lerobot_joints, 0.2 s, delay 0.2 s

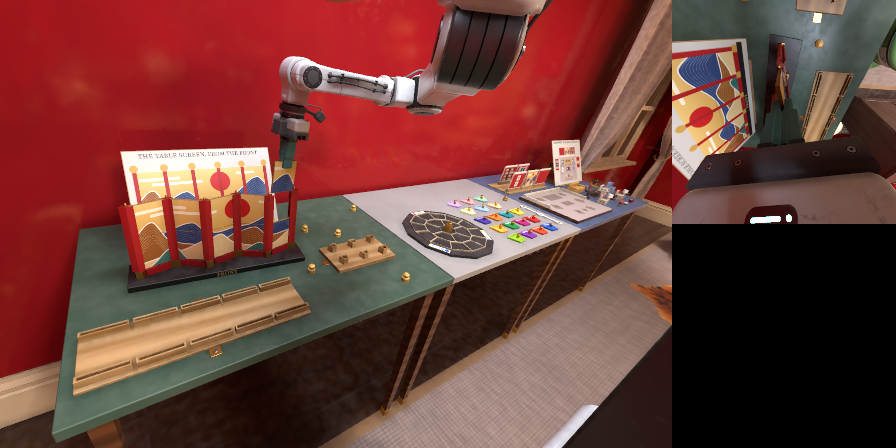R joints 44 75 -97 129 76 -89 -21, 734 117 297, -3 10 -99, -96 -28 0, 4. Torso joints 599. Base. Camera -22 456 570, 72 -51 -47, -52 -85 13
{"j1.pos": 44.4, "j2.pos": 74.8, "j3.pos": -97.3, "j4.pos": 128.9, "j5.pos": 75.8, "j6.pos": -88.6, "j7.pos": -21.1, "grip.pos": 4, "t1.pos": 599.2, "forward.pos": 0.0, "left.pos": 0.0, "turn_left.pos": 0.0}

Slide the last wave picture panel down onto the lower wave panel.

{"j1.pos": 44.1, "j2.pos": 74.5, "j3.pos": -98.5, "j4.pos": 128.8, "j5.pos": 74.2, "j6.pos": -88.8, "j7.pos": -20.1, "grip.pos": 0, "t1.pos": 599.2, "forward.pos": 0.1, "left.pos": -0.1, "turn_left.pos": 0.0}
